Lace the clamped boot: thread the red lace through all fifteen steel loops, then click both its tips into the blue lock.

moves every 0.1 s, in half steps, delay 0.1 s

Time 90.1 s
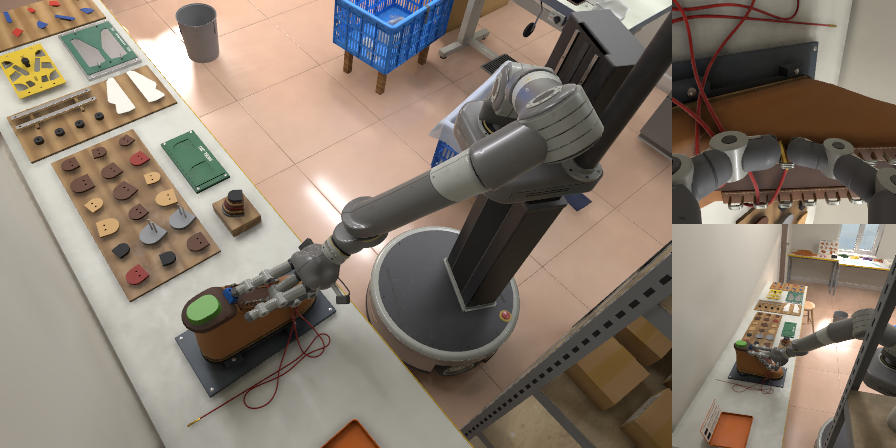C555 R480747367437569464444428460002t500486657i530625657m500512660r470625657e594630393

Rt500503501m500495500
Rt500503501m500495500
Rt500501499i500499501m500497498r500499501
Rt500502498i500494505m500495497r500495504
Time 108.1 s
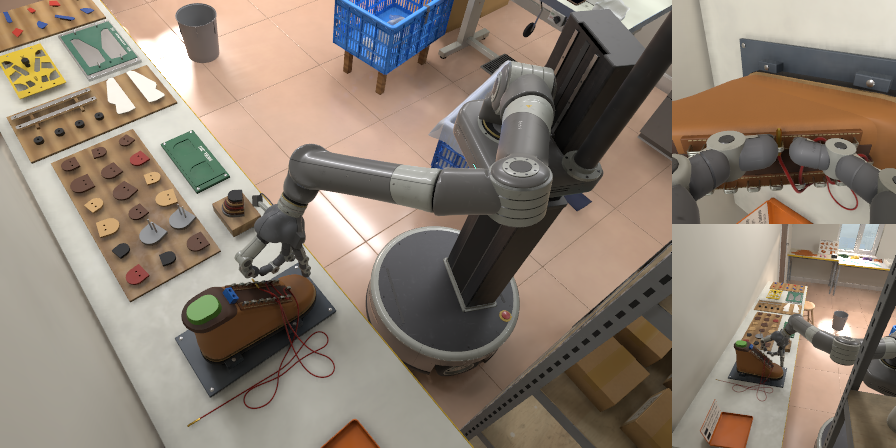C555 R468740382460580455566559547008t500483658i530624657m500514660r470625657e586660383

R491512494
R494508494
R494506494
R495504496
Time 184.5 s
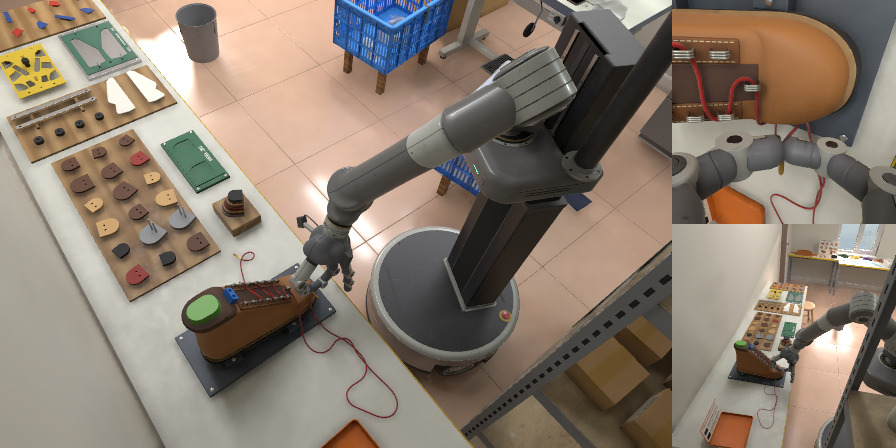C555 R498755380472587460573547551000t500489658i530605671m500508660r470606671e582620405

R507496496469558468500
R507498493469558468500
R506496494468558466500
R504496495468558466500
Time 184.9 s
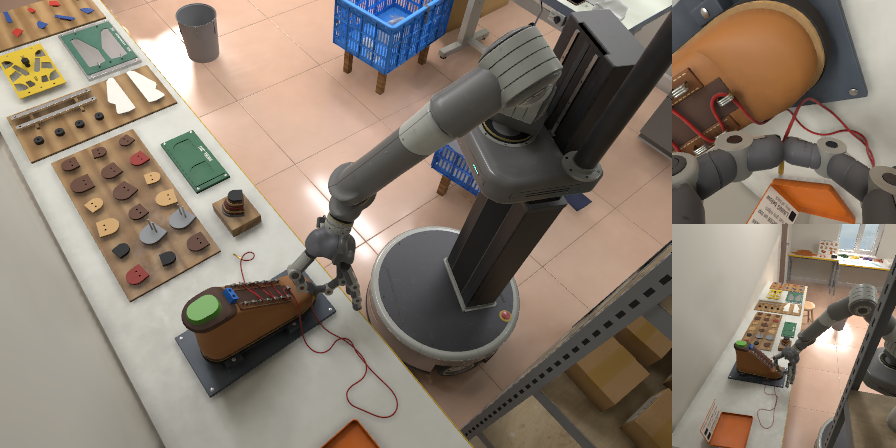C555 R499754379473584452595532501000t500489658i530605671m500508660r470606671e576617412

R505496497468558466500
R504496495468556466500
R502496496468556466500
R502496496467556464500
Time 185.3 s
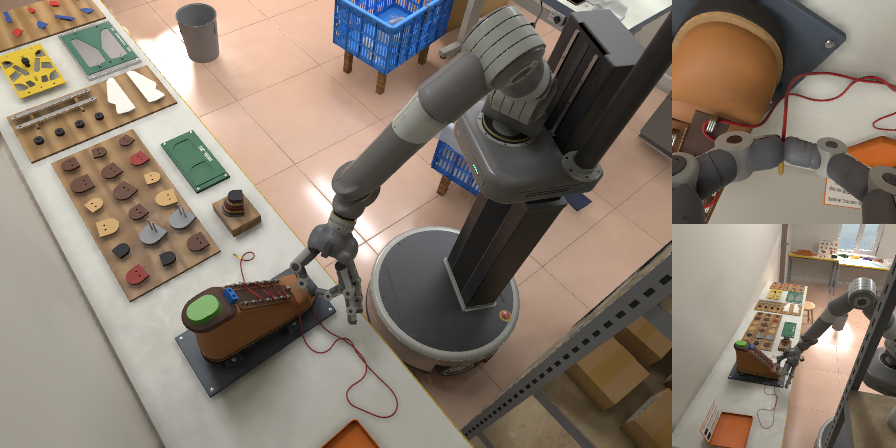C555 R500753377471578445589501454000t500489658i530605671m500508660r470606671e570614419

R502496496467554464500e478496524
R501496497469554463500
R501496497467554462500
R498496497465552461500
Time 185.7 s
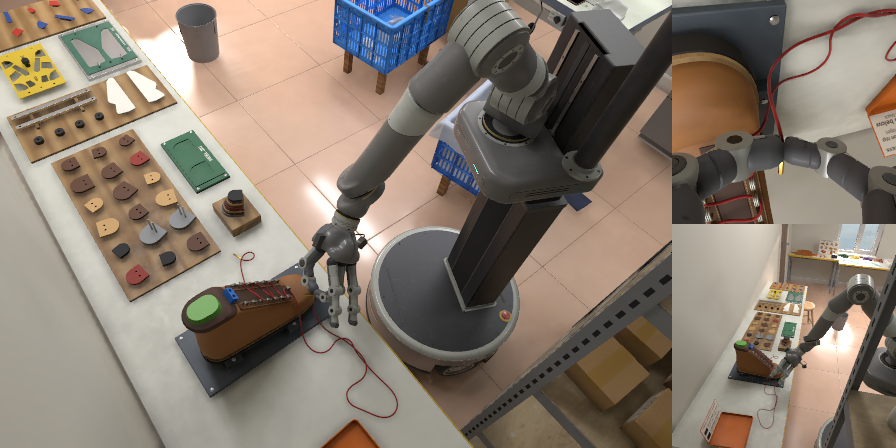C555 R500752376467573440557465426000t500489658i530605671m500508660r470606671e565613425

R496496498465550461500
R496496498465550458500
R496494498464550459500
R493494500464548459500e470508531
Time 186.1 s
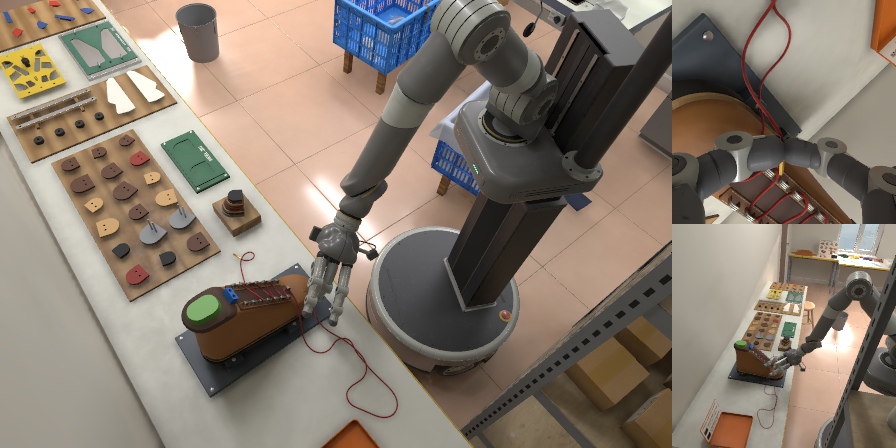C555 R499751376463567435509434426000t500489658i530605671m500508660r470606671e559613432

R489496502462546458500
R482496502461546459500
R474496508463546462500
R466498513470536469500
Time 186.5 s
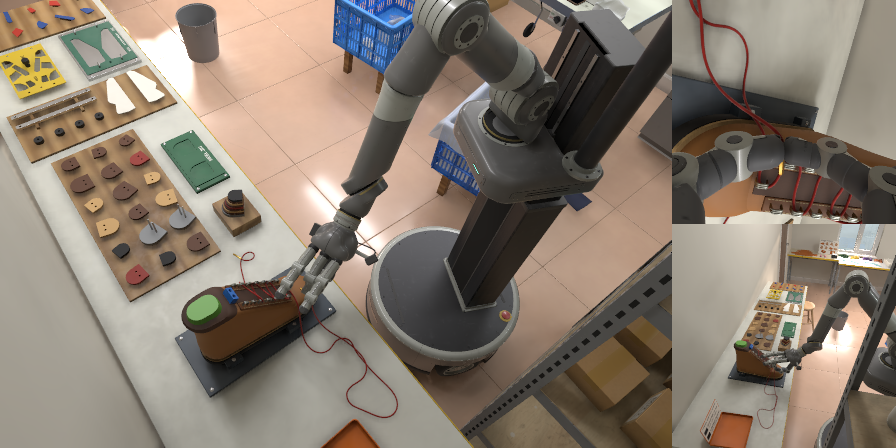C555 R498750375460561432467421448000t500489658i530605671m500508660r470606671e552615440

R459500515483518482500
R458502513
R461500506500500500500
R471500503
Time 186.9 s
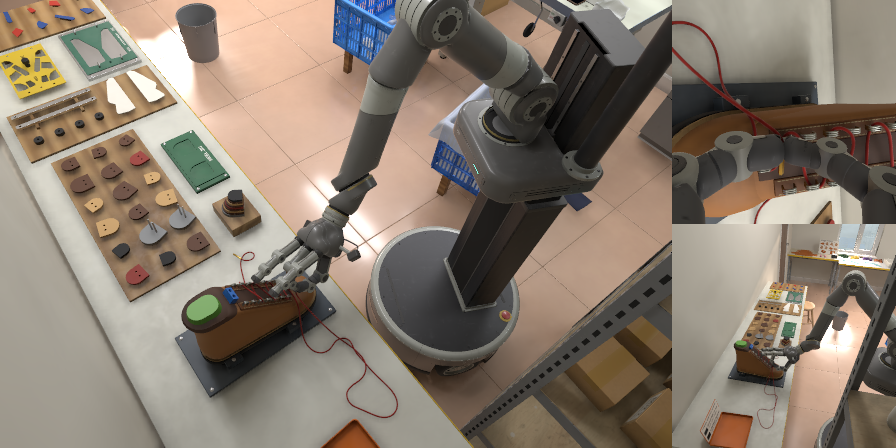C555 R488750378456557431443423472000t500489658i530605671m500508660r470606671e546618447

hold
hold
R500498500
hold
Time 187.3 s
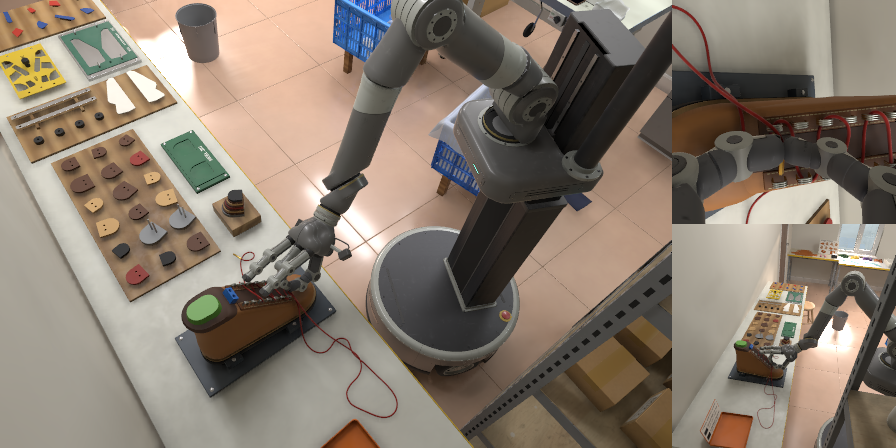C555 R484750379456557431443423472000t500489658i530605671m500508660r470606671e544619448

hold
hold
R503500501e506498491
R505498504e512494485
R509494506e517490479
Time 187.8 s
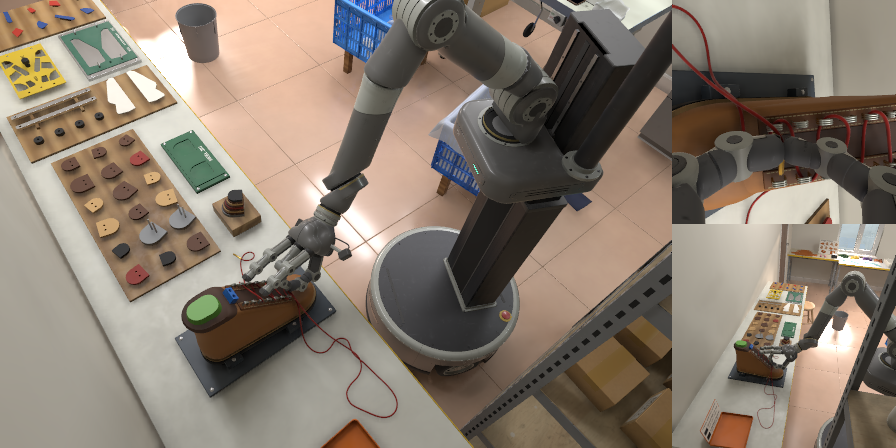C555 R485750379456557431443423472000t500489658i530605671m500508660r470606671e545618447

R512490511502500499500e524484475
R518486512e531482470
R519480514e536480467
R518476512501500502500e540478466
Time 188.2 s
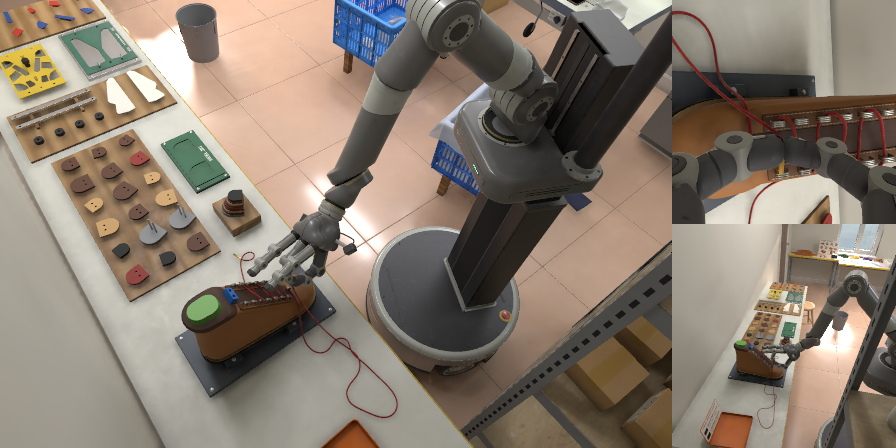C555 R488747381457558431443423471000t500489658i530605671m500508660r470606671e550615442

R515474512e541480471
R514474510e537482476
R510476508e528486481
R506482506497500499500e520490487
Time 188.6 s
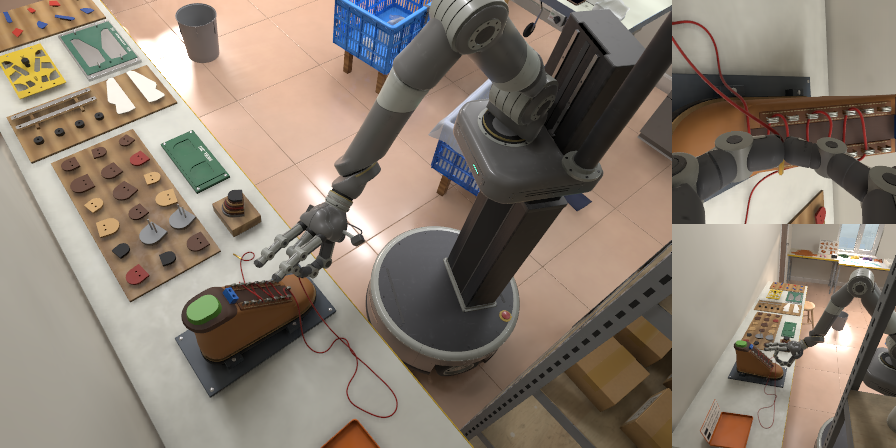C555 R491741384456558431443423471000t500489658i530605671m500508660r470606671e559611436

R504492502
hold
hold
hold
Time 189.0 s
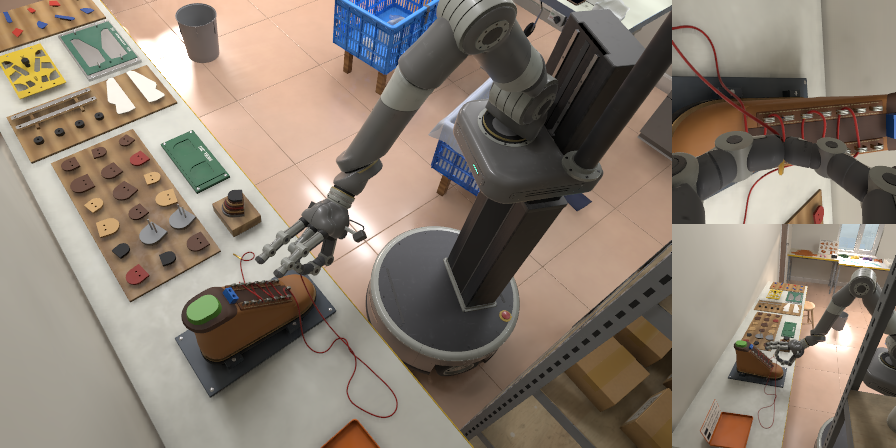C555 R492740384456557431443423472000t500489658i530605671m500508660r470606671e561610434

hold
Re511502483
Re519506463
Re522510454
R500500500e522512454
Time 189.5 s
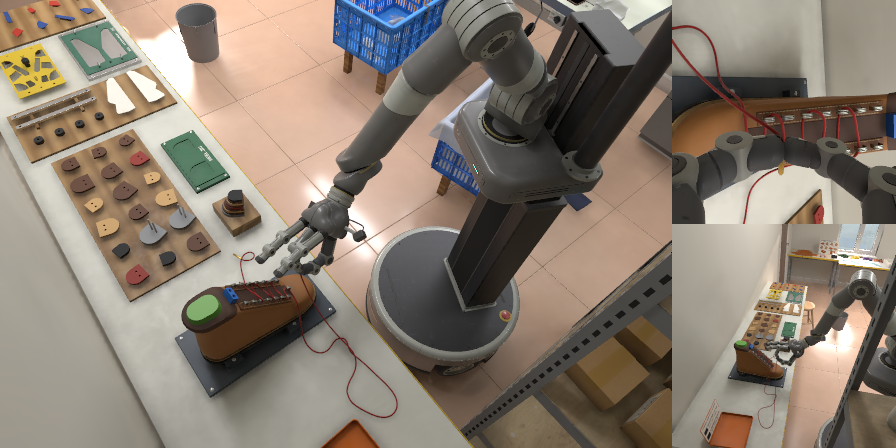C555 R492740384457557431443423472000t500489658i530605671m500508660r470606671e563610431

Re525514455
Re527516454
Re526520452
Re526522452
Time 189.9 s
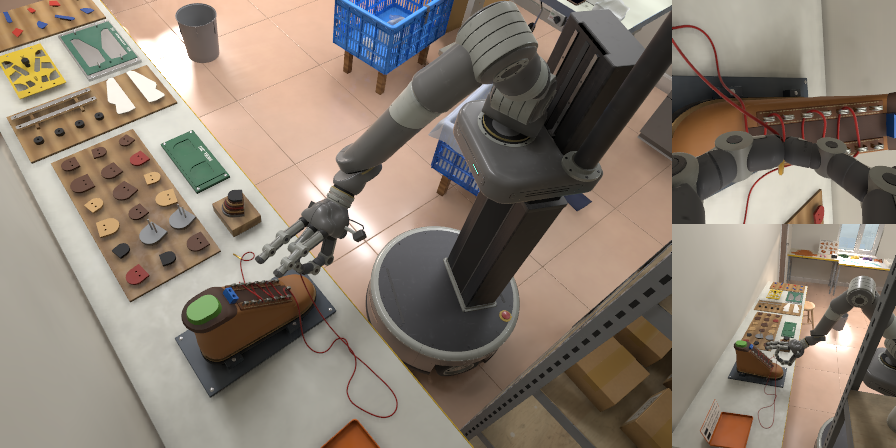C555 R492740384457558431443423472000t500489658i530605671m500508660r470606671e568614421

Re526524452
Re527528451
Re529530452
Re529532452
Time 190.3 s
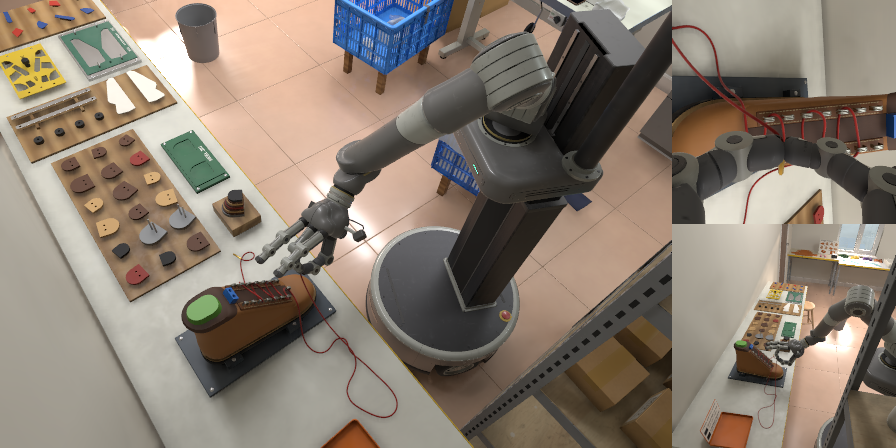C555 R492740384457558431443423472000t500489658i530605671m500508660r470606671e574619410

Re529536452
Re528538455
R500500500e521528470
Re508512487
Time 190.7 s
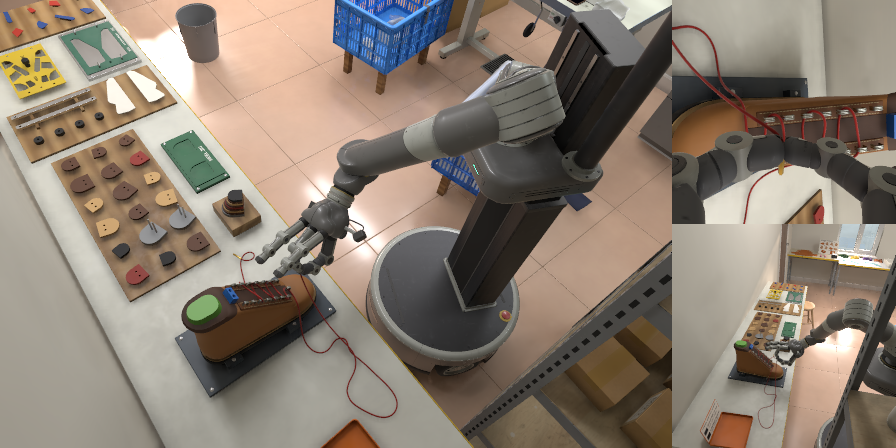C555 R492740384457558431443423472000t500489658i530605671m500508660r470606671e580627400

hold
hold
R500500500
hold
hold
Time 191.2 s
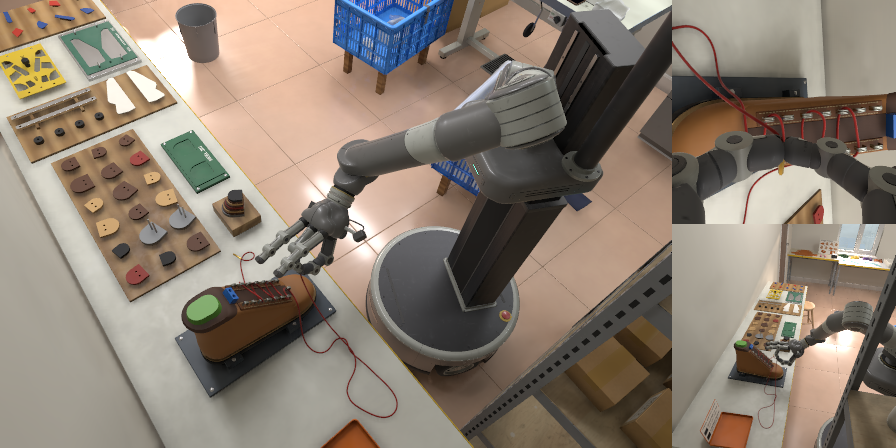C555 R492740384457557431443423472000t500489658i530605671m500508660r470606671e581629399

R495508496
R485522488
R476532482500502500500
R473536482
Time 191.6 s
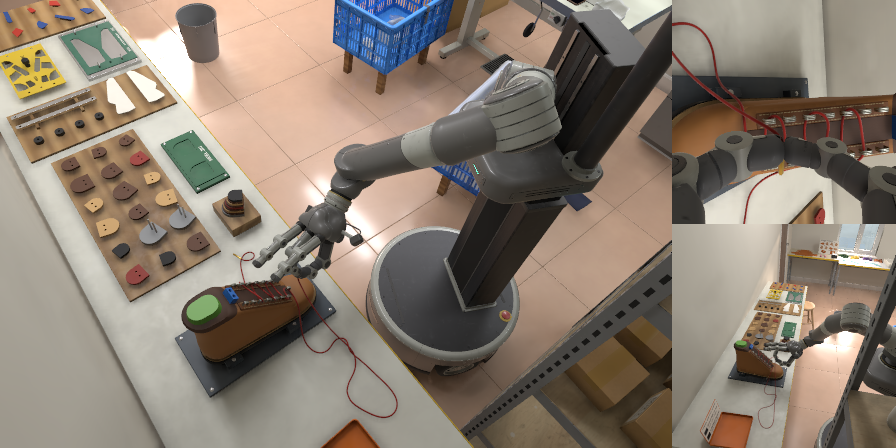C555 R490743382456557431443423472000t500489658i530605671m500508660r470606671e580631398

R477532484e486536486
R481526486
R489516491
R496506498
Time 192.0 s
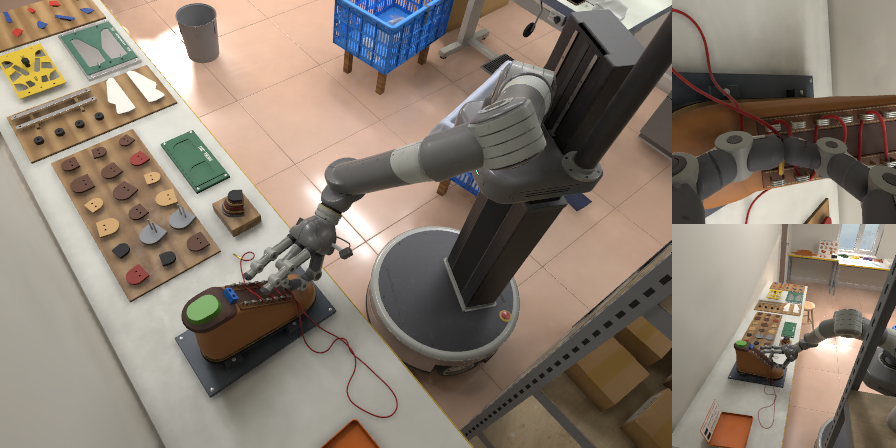C555 R485749379456557431443423472000t500489658i530605671m500508660r470606671e576638395

hold
hold
R498500501
R496502505500496500500
R494504509500492500500
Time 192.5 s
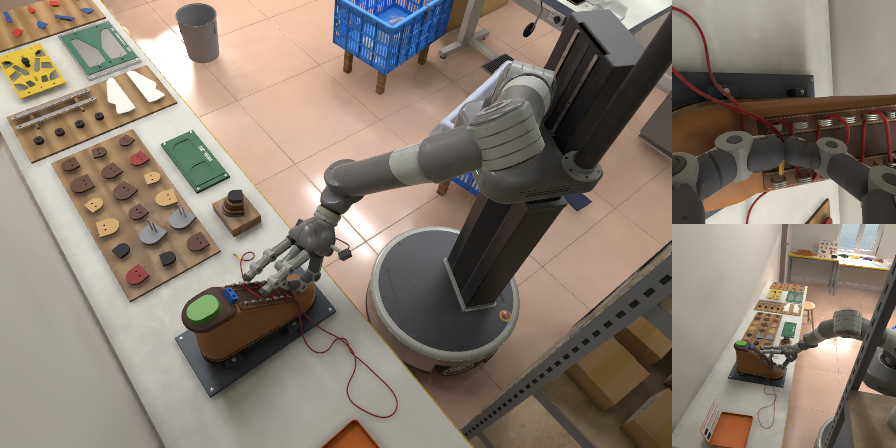C555 R484750379456557431443423472000t500489658i530605671m500508660r470606671e576639395

R491506511497490499500
R490504514497488499500
R490504514501488502500
R491506511506492506500
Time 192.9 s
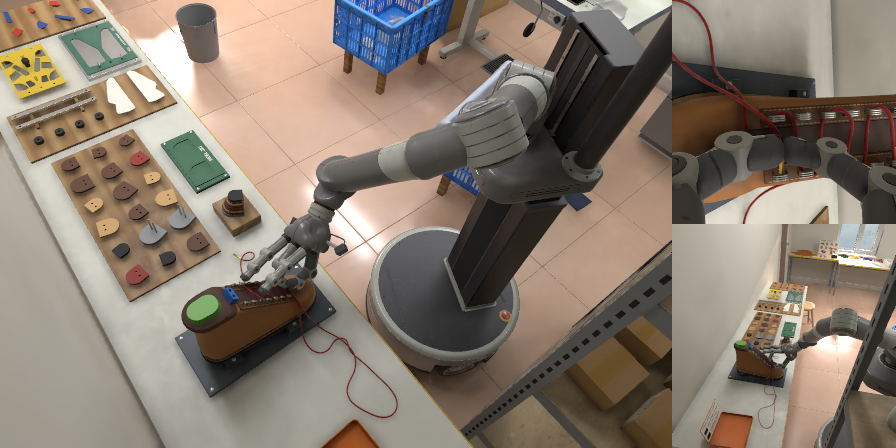C555 R483751380461557427445422469000t500488658i530605671m500508660r470606671e569640398

R493506507512498514500
R494504506515504519500
R495504503518510520500e557520460
R497504502519512521500
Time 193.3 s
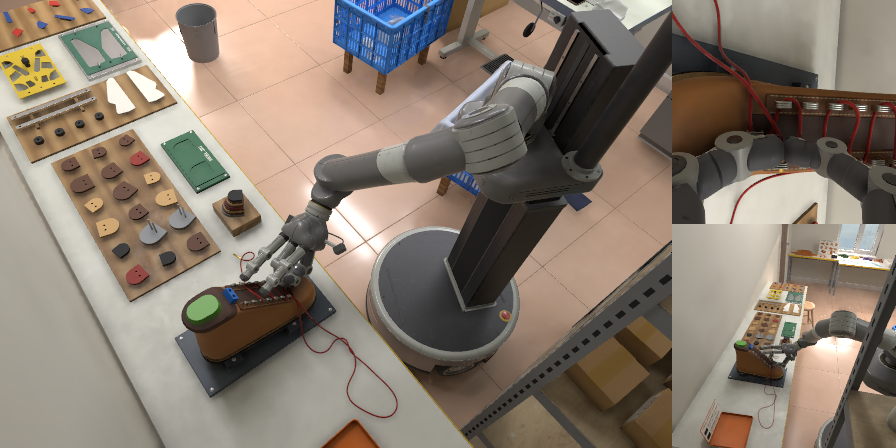C555 R481752382460558429452421463000t500488658i530605671m500508661r470606671e572643395

R500502500517514522500
R500502500514516522500
R500502500514516522500
R500502500516516521500
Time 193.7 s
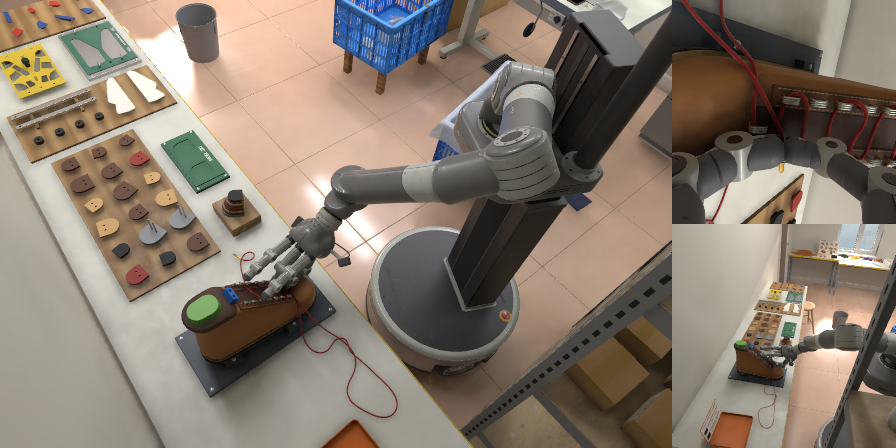C555 R480753383443559443461419456000t500489658i530605671m500508661r470606671e586648387

R500502500509510513500
hold
R499500503m500496497
Ri500501499r500501499
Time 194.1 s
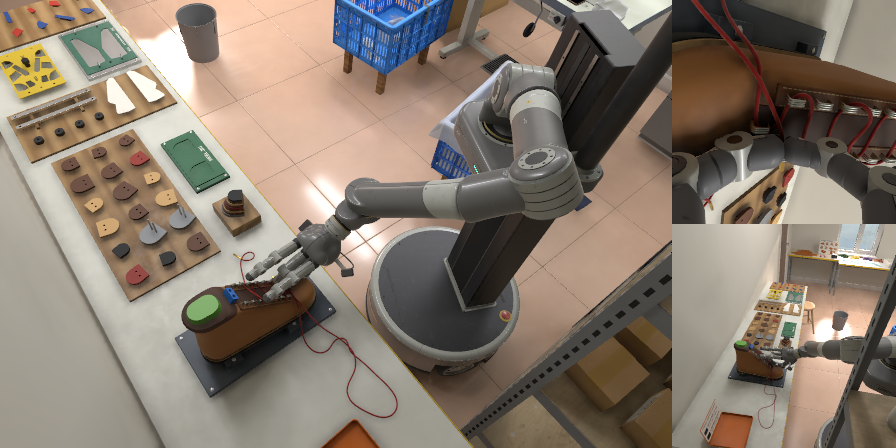C555 R480753383433556451466419453000t500488658i530605671m500508661r470606671e595653383

Rm500495497
Rt500501499i500506496m500498498r500506496
Rt500497500i500513492m500503499r500513491
Rt500495499i500514490m500506499r500515490
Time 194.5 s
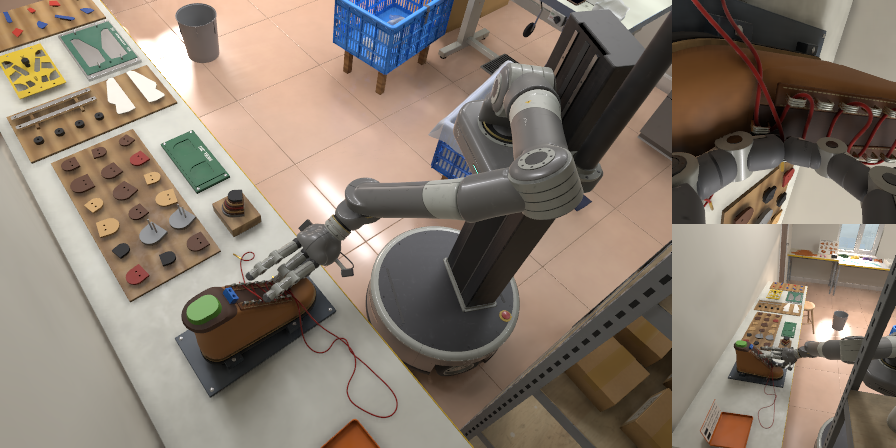C555 R480753383433556451466419453000t500489658i530606670m500508661r470606670e595653383

Rt500495500i500513490m500506500r500512491
Rt500495500i500506495r500508494
hold
Rt500496501i500503497
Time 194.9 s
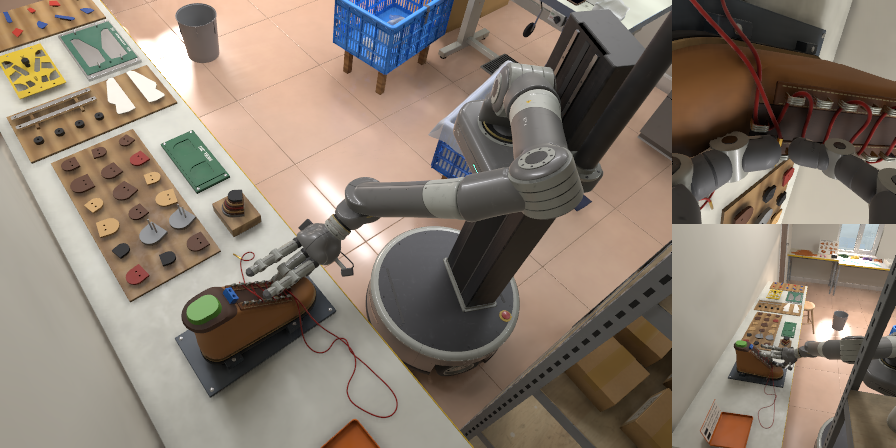C555 R480753383433556451466419453006t500485657i530622660m500514660r470623659e595653383

Rt500496501
hold
R501500502503500501500t500496502r500502498
R508492504504496502500e514502496
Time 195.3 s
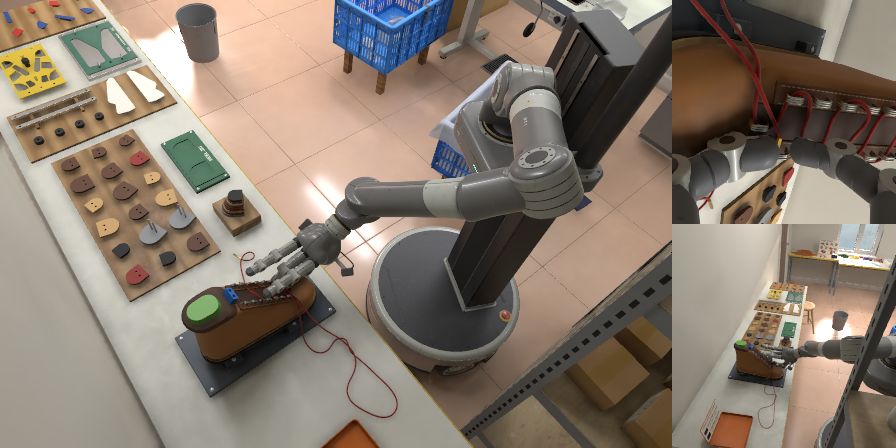C555 R480753383433556451466419453007t500484657i530624657m500515660r470623659e595652383

R514482510509490506500
R515480512523478513500t500500501
R512482511535466520500t500502500
R507488510546454527500r500503497e525546483
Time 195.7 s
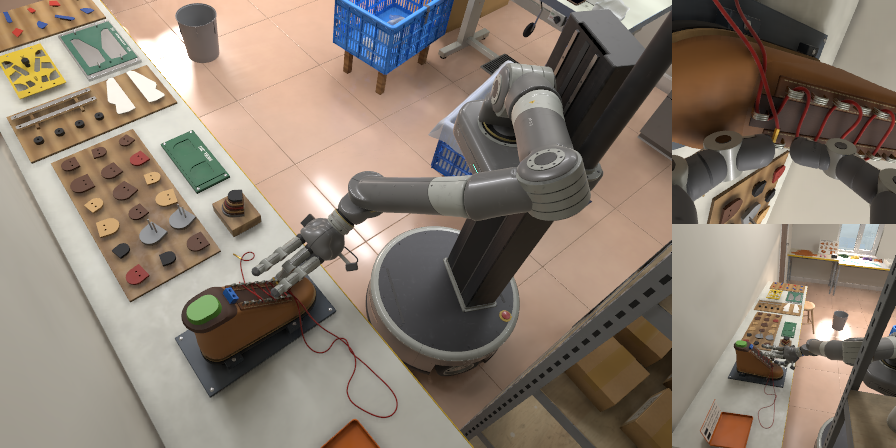C555 R482750385434557451472421446010t500481658i530625657m500515660r470623659e599653382

R503492508554446531500t500502499e526566481
R497496507555442533500e513574484
R496498508555438533500
R496500508555438536500e504580492
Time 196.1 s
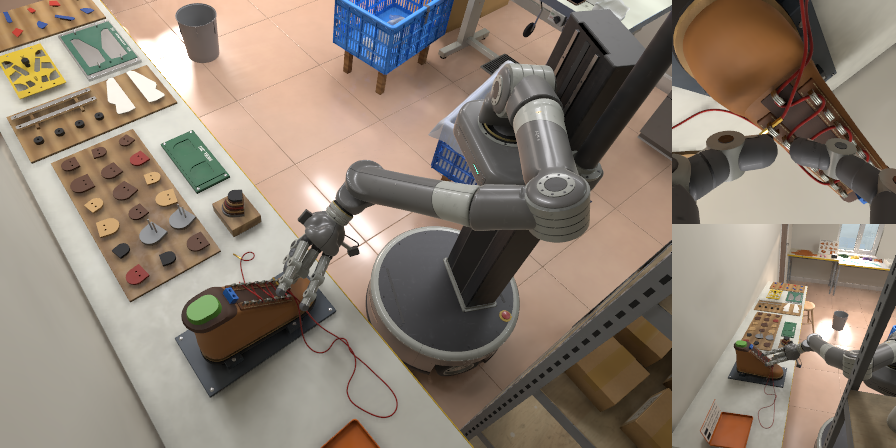C555 R483748387441563450519450415008t500483658i530625657m500515660r470623659e604666378

R496500508552438535500e503584493
R494500506552436535500e497580499
R493500507549434535500e488570503
R494502509546434534500e481566508
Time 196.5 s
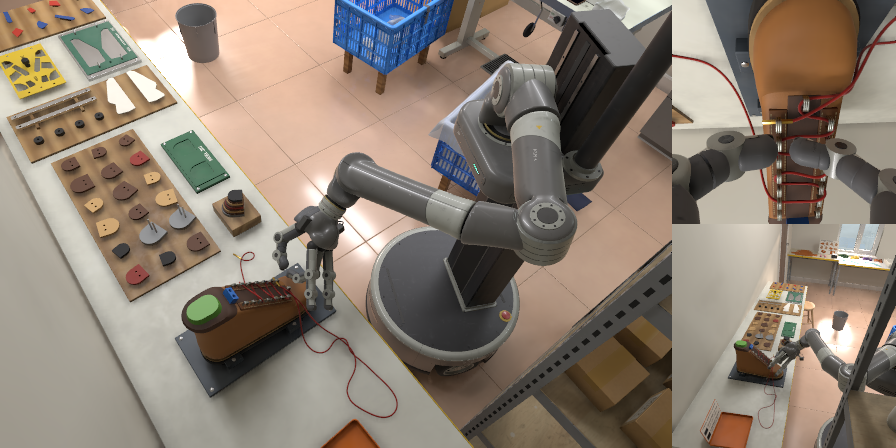C555 R483748388448569450568498426008t500483658i530625657m500515660r470622659e604683377

R494502509545432535500e482568509
R493500507545432535500e478566514
R492502506544432534500e477558515
R492506503541434533500e476528511
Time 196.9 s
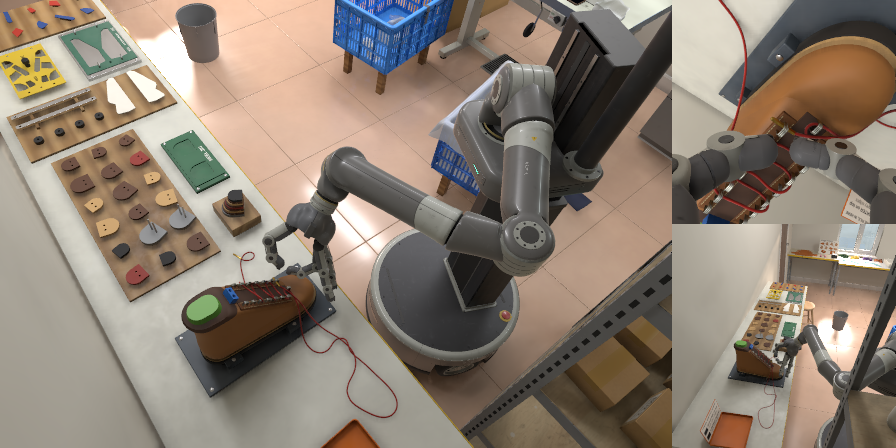C555 R481749390455574450589538476008t500483658i530625657m500515660r470622659e600698379

R491510501536438529500e481502503
R491508497530450523500e481494503
R491508497521462517500e486488500
R495506496511480509500e493492500
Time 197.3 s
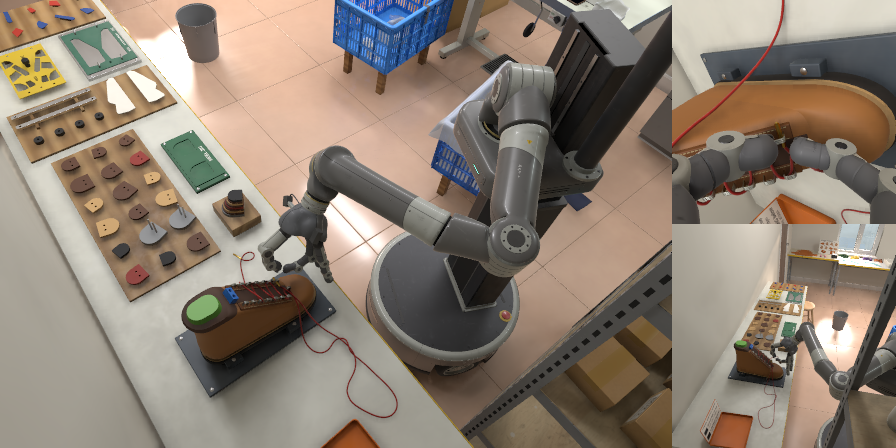C555 R480750390461579452577556530008t500483658i530625657m500515660r470622659e595702381

hold
R500500500500500500500
hold
R497500499
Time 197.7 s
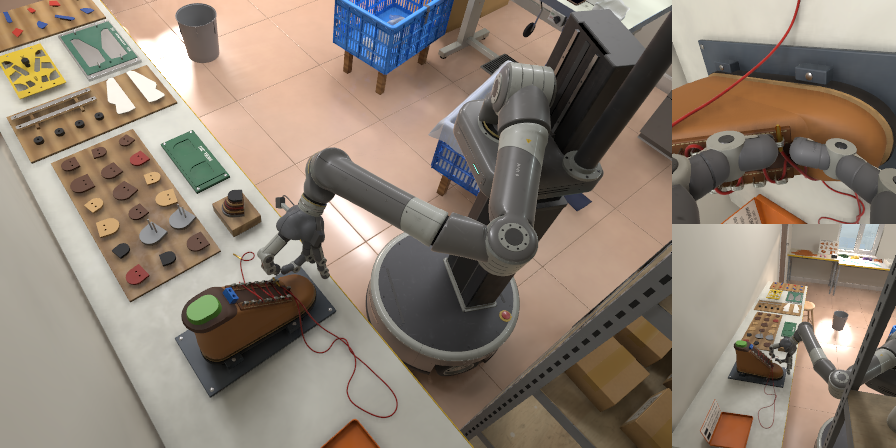C555 R479751390462580452572558540008t500483658i530625657m500515660r470622659e594701381

R493506497501496502500
R487512494502494503500
R486514493502496503500
R491512494e496496501
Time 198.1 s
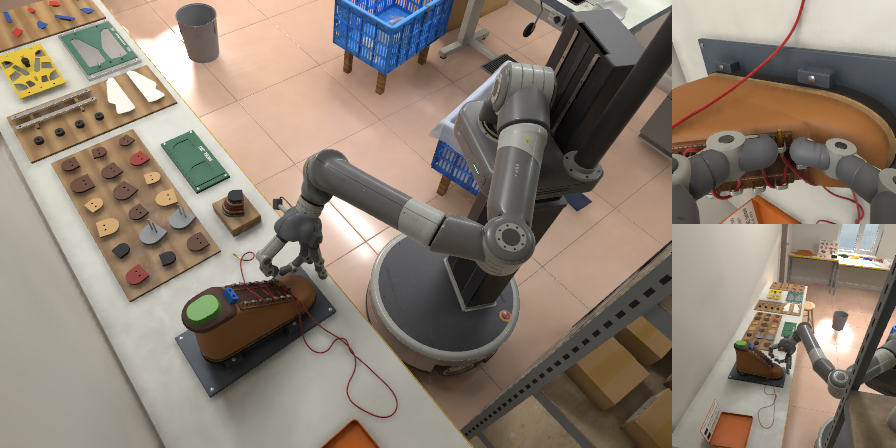C555 R477753389463579452570558542008t500483658i530625657m500515660r470622659e593702382

R493508497501498502500e493482497
R495506496e494488499
R496504498e497494499
hold
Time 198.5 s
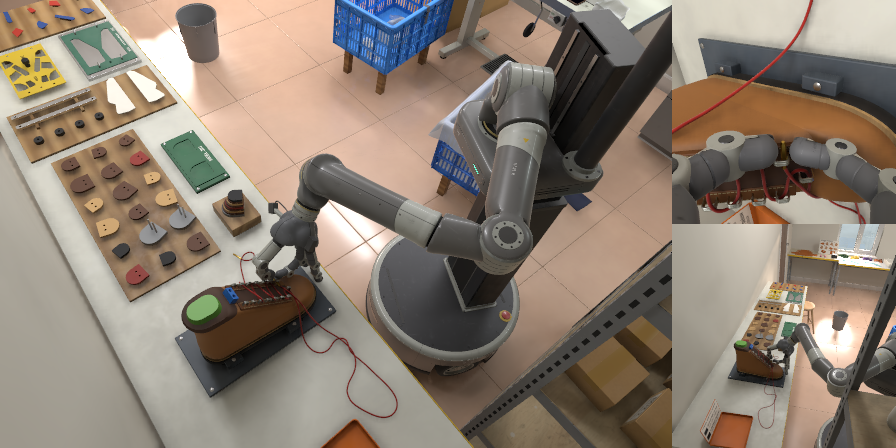C555 R475755388462579452569559543008t500483658i530625657m500515660r470622659e592700382

R500502500
hold
Rt500503501m500496500r500502498
Rt500504501m500495500
Rm500495500
